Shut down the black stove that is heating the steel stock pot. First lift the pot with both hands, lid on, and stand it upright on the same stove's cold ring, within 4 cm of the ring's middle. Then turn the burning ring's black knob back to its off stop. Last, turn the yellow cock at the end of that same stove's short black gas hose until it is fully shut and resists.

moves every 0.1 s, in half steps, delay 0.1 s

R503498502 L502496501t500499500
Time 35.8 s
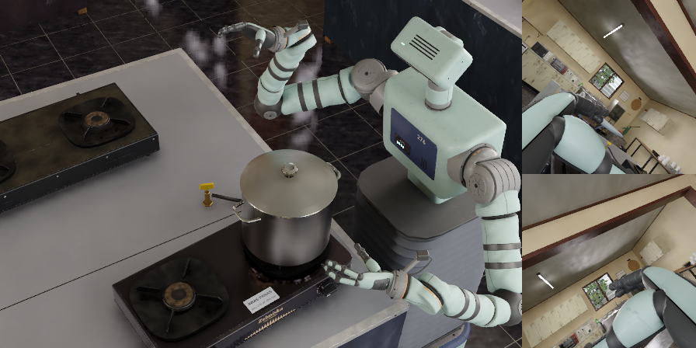C543 R490731612456491410417465544081t513490603i518589604m503590605e512813660 L550793498433490574572518567081t513510603i518411604m503411605e654843501

R501506498501498503500t500506501i500494501m500494500 L504498509496500502500t500494501i500506501m500506500
R496518491504496509500t500511501i500489501m500488500 L505498519490502505500t500489501i500511501m500512500
R493534481506492518500t500511501i500488501m500488500 L508498533482502510500t500485501i500512501m500512500
R491548473507490523500t500512500i500489500m500488500 L510498546475502515500t500487500i500511500m500512500
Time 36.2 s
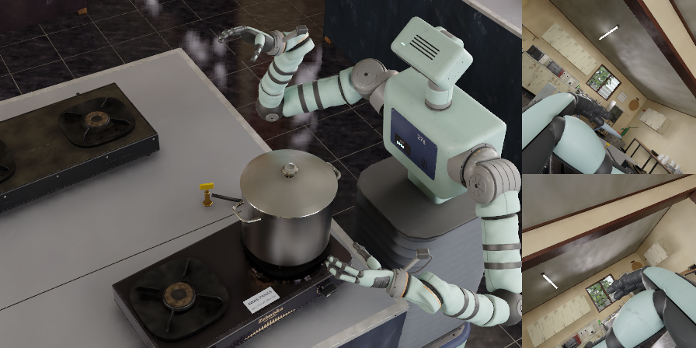C543 R490736609460491409418458540068t513499605i518579606m503580605e514820662 L551794501434493575571526565067t513500605i518421606m503420605e653846503

R488558469508488526500t500511500i500489500m500488500 L510498553472504516500t500489500i500511500m500512500
R487562467508486529500t500512500i500489500m500488500 L511498556471506517500t500488500i500511500m500512500
R487564467510486530500t500513500i500489500m500488500 L512498557470504519500t500494500i500511500m500512500
R489564465510486530500t500504500i500498500m500499500 L513498555470504519500t500495500i500505500m500505500
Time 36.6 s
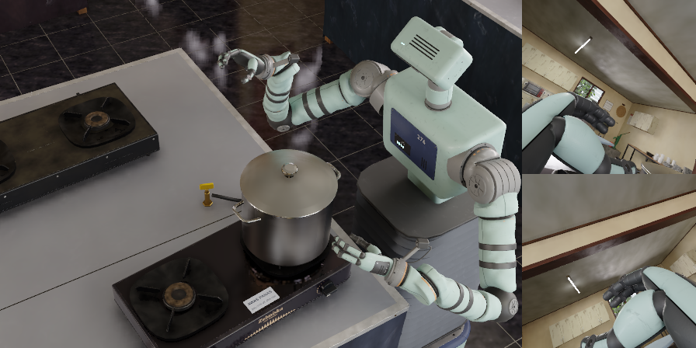C543 R487750601471491405426439529042t513512605i518566606m503566605e524834670 L553794513436501577568549555041t513487605i518434606m504434605e651851510

R489562465508486529500t501514498i500492499m500496499e532528540 L513500555469506516500t500497500i500505500m500505500
R489562465508486529500t500501500i500496500m500497500 L512500557469506516500t500497500
R489562465508486529500i500498500m500499500 L512500557469504516500t500496500
R487562464508484529500t501510498i500491498m500494499 L513498555470504519500i500503499
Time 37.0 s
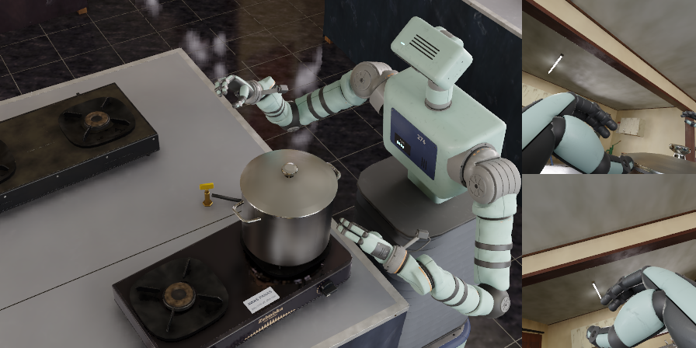C543 R484765593482492402439423518031t513518604i518561605m503562605e529839677 L555795525438512577562568539033t513484605i518439606m504439605e649855515

R490562463510484530500t499500500i500500499m500498500 L513498555470506519500t500491498i500507498m500504499
R490562463510486530500t500507499i500495499m500497500 L512498557469506516500t500499500i500501500m500501500e484512523
R489560465510486530500t499495501i500504501m500501501 L512500557469504516500i500498501e485512521
R489560465510486530500i500503501 L511504558469504516500m500498500
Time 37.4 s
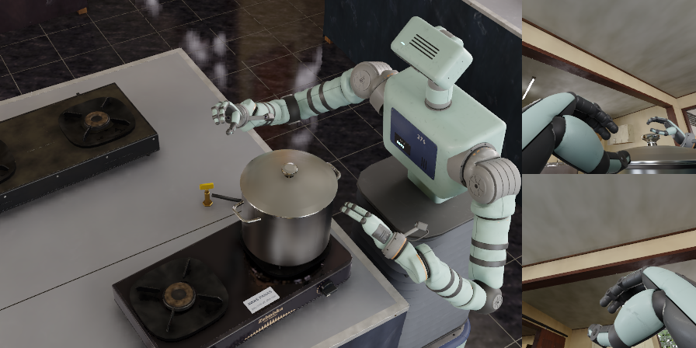C543 R481779584493497400457410506024t513522604i518557604m503560605e528834681 L558796537438521575552583519027t513480604i518441605m504441605e646858520

R490562463510486530500 L511508563469504516500i500498500
R490560463510486530500 L511512567469504516500
R490560463511486528500 L507518572469504516500
R490560463511486528500 L506524579469504516500e490516536
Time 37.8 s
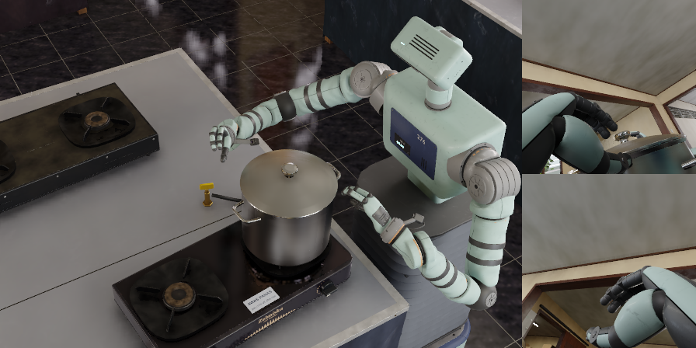C543 R478794576504504400478403495030t512518605i518560605m503561606e523830677 L559800552436531570541591497030t513482605i518439605m504439605e645861526

R489558465509486527500 L504530582468504514500e493516542
R489552468508488526500 L502534581469504512500e497514543
R493542473508490521500 L502530569475502510500e499510537
R498530480507494516500 L504522551483502508500e501508526
